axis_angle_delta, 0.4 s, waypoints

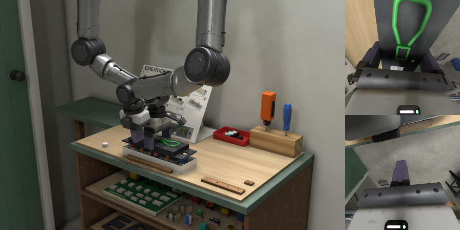R -62 -10 147, 14 -1 -99, -9 -100 0, 0. L 58 -6 89, 0 0 -100, -100 7 0, 90. Base. Camera -1215 -943 737, 78 53 -33, 56 -83 -1

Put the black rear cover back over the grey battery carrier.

left position: 0.0 0.0 -0.5; rotation: -0.96 -0.26 0.07 0.1; gripper: 8.0
base: 0.0 0.0 0.0
